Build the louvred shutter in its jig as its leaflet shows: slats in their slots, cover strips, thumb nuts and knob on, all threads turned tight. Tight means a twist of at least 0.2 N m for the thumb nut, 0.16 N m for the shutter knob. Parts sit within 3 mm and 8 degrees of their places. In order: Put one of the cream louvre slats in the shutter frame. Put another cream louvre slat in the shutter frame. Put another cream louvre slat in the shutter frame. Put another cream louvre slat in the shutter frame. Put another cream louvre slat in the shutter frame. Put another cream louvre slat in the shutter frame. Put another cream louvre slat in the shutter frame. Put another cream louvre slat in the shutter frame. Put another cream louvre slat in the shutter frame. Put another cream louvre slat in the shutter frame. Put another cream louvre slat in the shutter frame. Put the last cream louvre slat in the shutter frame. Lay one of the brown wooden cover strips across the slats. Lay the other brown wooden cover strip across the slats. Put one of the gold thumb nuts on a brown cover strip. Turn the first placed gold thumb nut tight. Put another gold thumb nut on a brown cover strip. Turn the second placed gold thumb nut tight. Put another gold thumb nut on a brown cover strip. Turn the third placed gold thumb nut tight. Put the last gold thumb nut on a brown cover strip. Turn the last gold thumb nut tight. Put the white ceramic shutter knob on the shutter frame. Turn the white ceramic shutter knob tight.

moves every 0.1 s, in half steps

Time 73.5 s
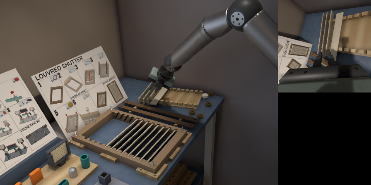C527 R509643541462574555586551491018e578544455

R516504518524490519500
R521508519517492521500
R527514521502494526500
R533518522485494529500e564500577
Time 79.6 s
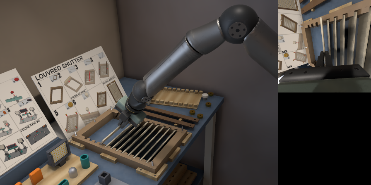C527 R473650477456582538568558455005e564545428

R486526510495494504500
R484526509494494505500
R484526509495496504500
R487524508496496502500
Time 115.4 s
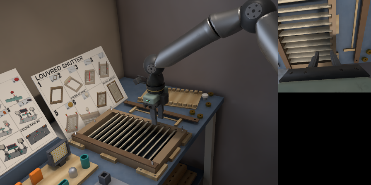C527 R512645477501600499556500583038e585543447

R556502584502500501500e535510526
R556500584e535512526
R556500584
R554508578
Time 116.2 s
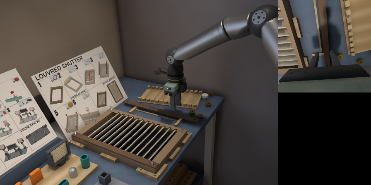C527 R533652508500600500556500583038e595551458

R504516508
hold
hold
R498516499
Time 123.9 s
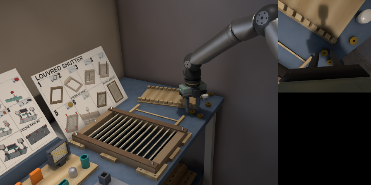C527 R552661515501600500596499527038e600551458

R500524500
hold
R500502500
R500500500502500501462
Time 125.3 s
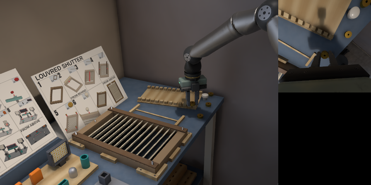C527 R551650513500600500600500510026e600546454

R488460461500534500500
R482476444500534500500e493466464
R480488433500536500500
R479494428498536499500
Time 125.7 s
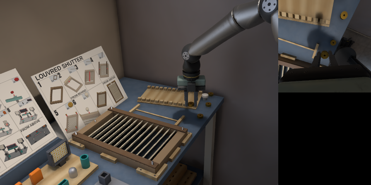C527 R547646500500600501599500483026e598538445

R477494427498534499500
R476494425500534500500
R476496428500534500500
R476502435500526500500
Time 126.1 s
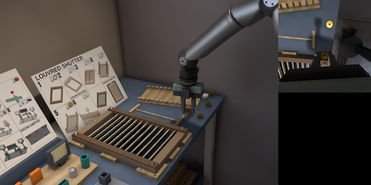C527 R542645484501600500591499458026e593531435

R477508448500516500500
R479512459
R481514468
R489510480
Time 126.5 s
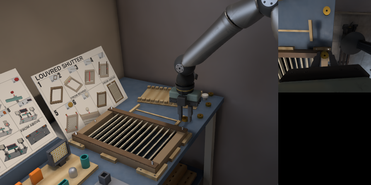C527 R537648476501600500589499454026e590530432

R494504491
hold
hold
hold
R496504492
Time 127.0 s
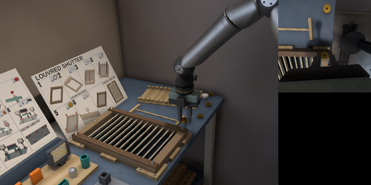C527 R537648475501600500589499454026e589530431

R490508483
R490508483
R493506488e499502504
R496506492
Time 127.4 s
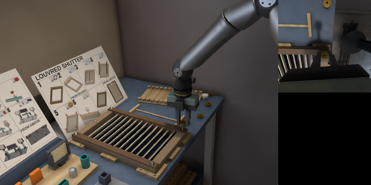C527 R535649472501600500589499454026e588530431

R498506496
R499508497
R500508500
R500510500
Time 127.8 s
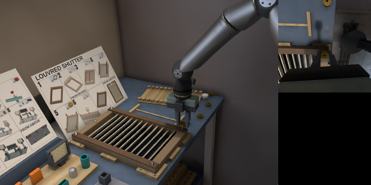C527 R535650472501600500589500454026e588530432

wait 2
R499508497
R498506496
R497506498
R496506502
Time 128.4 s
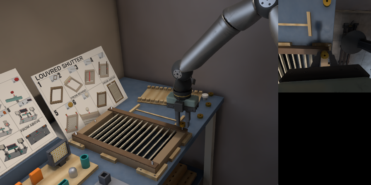C527 R535650472501600500589499454026e588530432

R499506504
R502506504
R506506499500500500500
R505506496
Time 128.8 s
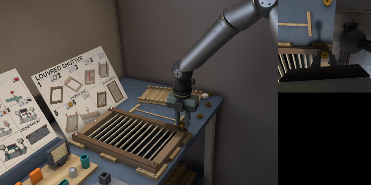C527 R535650472500600500589500454026e588530432

R502506497
R499506497
R498508499
R500510500
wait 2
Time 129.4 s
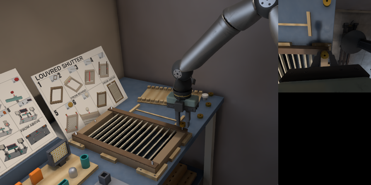C527 R535650472501600500589499454026e588530432

R501494503
R503482507
R514478519
R521486529
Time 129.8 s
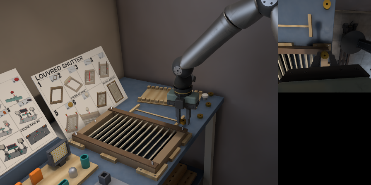C527 R536647473501600500589499454026e589530431

R514496519
R502502501
R496504495
hold
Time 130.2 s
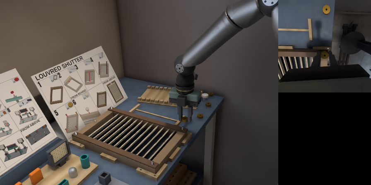C527 R538647475501600500589499454026e590530432

hold
hold
R492504490
R486508481
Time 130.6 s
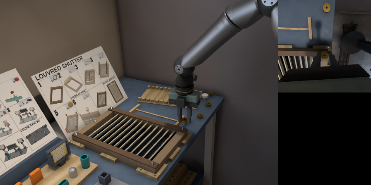C527 R536648474501600500589499454026e589530432

R486510481
R493508486
R494506491
R496504495
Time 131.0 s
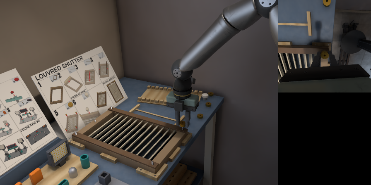C527 R534650471501600500589499454026e588530431

R498506499
R500508500
R500506500
hold
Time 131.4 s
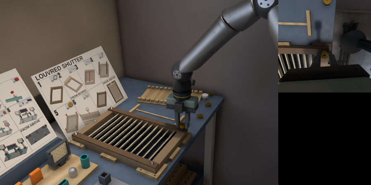C527 R534651471501600500589499454026e587531431

hold
hold
R500506500
R500512500500506500500
R500508500500540500500
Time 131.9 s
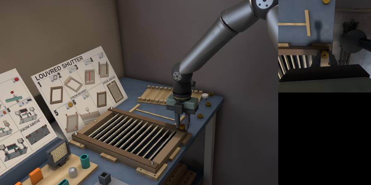C527 R534652471501600500586499449026e586531432

R500502500500578500500e487498487
R500500500500594500500
R500500500500588500512
R500500500501554498500
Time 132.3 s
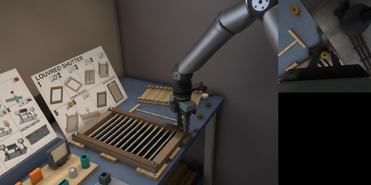C527 R534652471501600499539499408038e583531428

hold
R500500500502502501500
R500500500503500499500
R500496500510498490500
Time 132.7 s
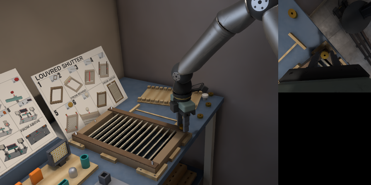C527 R535652471502600502535501406038e582530427

R500490500516498480500
R501486496521498476500
R503488495523498477500
R503490492523498477500
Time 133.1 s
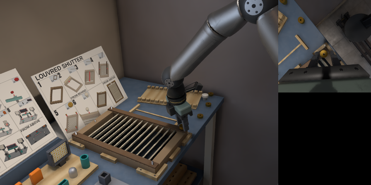C527 R535650470519597517538509408038e574530420

R505490489520498477500
R508494484513500485500
R511500483
R507504490
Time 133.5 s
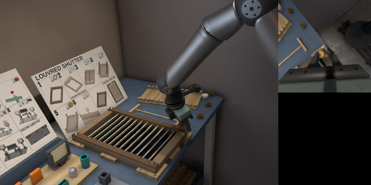C527 R537649467528593525539513409038e570530414

R501508496
R499510502
R498510506e498506513
hold
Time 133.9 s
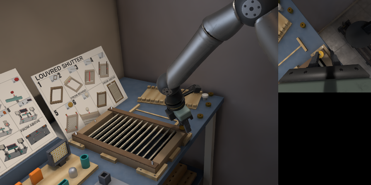C527 R537649467528593525539513409037e570530414

hold
hold
R502512511499498502500
R506512519499496502500
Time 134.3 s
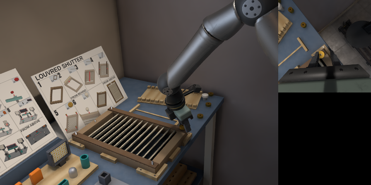C527 R537649468527593526540514409037e570530415

R520512513498496499500
R530512501498496499500
R527512485497496498500
R516512472
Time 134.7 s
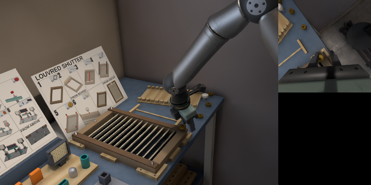C527 R541649468525593527542514411039e573528414

R496512471497498498500
R480512479497496498500
R473512496497496498500
R475512515497496498500
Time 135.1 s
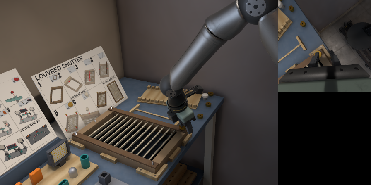C527 R537649466526592528544514411037e571529413

R492512526496494499500
R510512528
R525512517497496501500
R533512501498496499500
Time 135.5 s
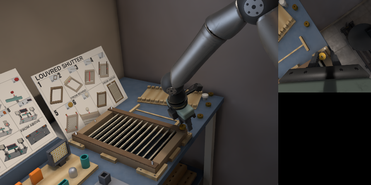C527 R539650470524593528548514413038e572529414

R528512483
R515512471497496498500
R496512471
R480512479497496498500
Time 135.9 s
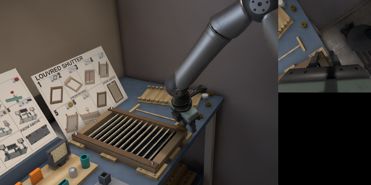C527 R540650466523593529549515414038e573527412

R472512498497496498500
R475512515497496498500
R492512526496496499500
R510512528496494499500
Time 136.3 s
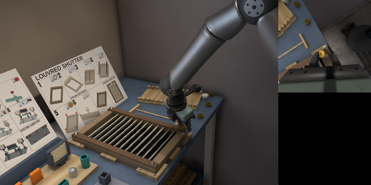C527 R537650469523593529552514416038e571529413

R526512515
R533512501498496499500
R528512483e512494501
R515512471497498498500
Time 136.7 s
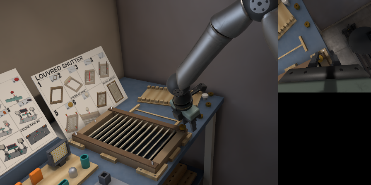C527 R541650468521593531554515417038e574527413

R495512472497496498500
R479512481497496498500
R474510499497496498500
R477512516497496498500
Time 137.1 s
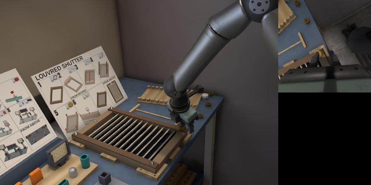C527 R537650466522593531557514419037e573527412

R492512526497496498500
R510512528497496501500
R525512517497496501500
R533512501498496499500
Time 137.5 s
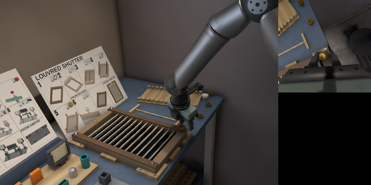C527 R539650471519593531559514421039e574528414

R528512483498496496500
R516512472
R495512472497496498500
R482512480497496498500
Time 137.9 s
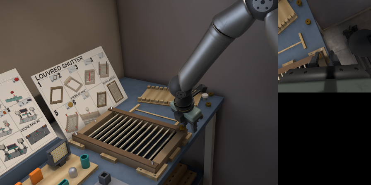C527 R540650466519593533561515423038e575526412

R478512497497496498500
R481512514497496498500
R490512515
hold
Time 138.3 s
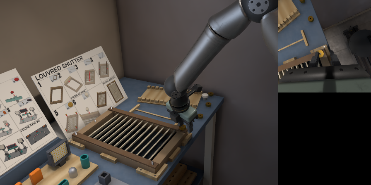C527 R537650468519593533563514424037e573528413

hold
R504512515
R510512524
R524512519
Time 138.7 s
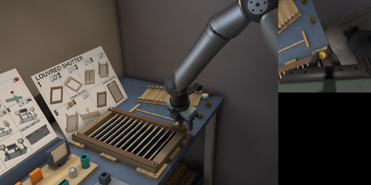C527 R538650470518593533563514424038e573528414

R532512502
R528512483
R515512471
R495512472
